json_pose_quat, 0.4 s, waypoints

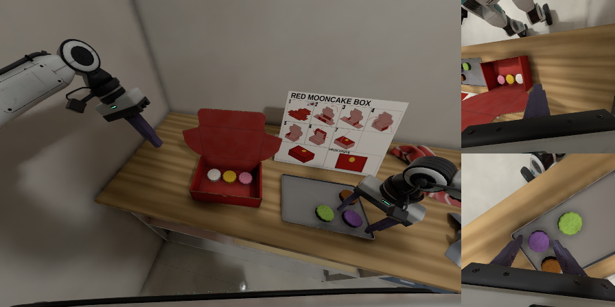R 320 -424 827, 0 0 -100, 81 59 0, 80. L 522 229 1001, -5 -34 -94, 15 93 -34, 0. Base. Head -2 48. Camera 149 -2 1354, 67 -2 -74, -3 -100 0
{"right": {"position": [0.320, -0.424, 0.827], "rotation": [0.001, -0.453, -0.891, 0.001], "gripper": 0.080}, "left": {"position": [0.522, 0.229, 1.001], "rotation": [0.013, -0.077, -0.982, 0.172], "gripper": 0.000}, "base": [0.000, 0.000, 0.000], "head": [-0.031, 0.839]}

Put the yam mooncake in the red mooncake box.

{"right": {"position": [0.320, -0.424, 0.825], "gripper": 0.051}}
